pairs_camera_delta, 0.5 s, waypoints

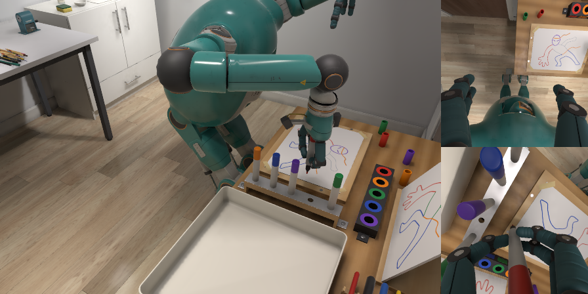R 217 30 817, 1 75 66, -9 -66 75, 7, tips 0 -15 129, 12 10 132, -12 7 131. L 357 -387 997, 1 80 60, -51 52 -68, 126, tips 0 75 145, 12 -74 147, -12 -74 147. Base. Camera 1424, -1 -80 -60

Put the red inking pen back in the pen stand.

R: position x=-3 y=+57 z=-45 rotation rx=-0.5 ry=+0.4 rz=+0.3 grip=-7 thumb thumb_x=+0 thumb_y=+15 thumb_z=-9 index index_x=+0 index_y=-17 index_z=-14 middle middle_x=+0 middle_y=-7 middle_z=-3 | L: position x=+0 y=+0 z=+0 rotation rx=+0.0 ry=+0.0 rz=+0.0 | base forward=+0 left=+0 turn_left=+0.0
